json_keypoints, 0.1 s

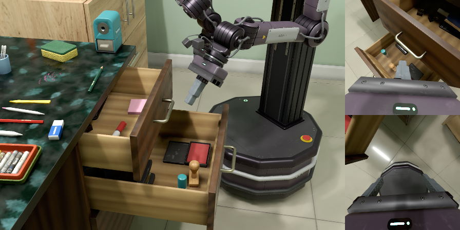R 307 -19 155, 0 0 -100, 0 -100 0, 110. L 547 207 246, 64 2 -77, -5 -100 -7, 0. Camera 1108 972 827, -46 -70 -55, -83 55 -1
{"right": {"points": [306.8, -19.2, 275.5, 306.6, 45.7, 155.4, 306.7, -84.3, 155.5]}, "left": {"points": [470.3, 204.3, 338.1, 546.3, 196.8, 245.0, 547.3, 216.8, 246.3]}}

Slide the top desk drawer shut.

{"right": {"points": [306.6, -19.1, 275.2, 306.4, 45.7, 155.1, 306.4, -84.3, 155.3]}, "left": {"points": [466.0, 190.9, 346.4, 549.6, 184.2, 260.0, 549.1, 204.2, 260.3]}}
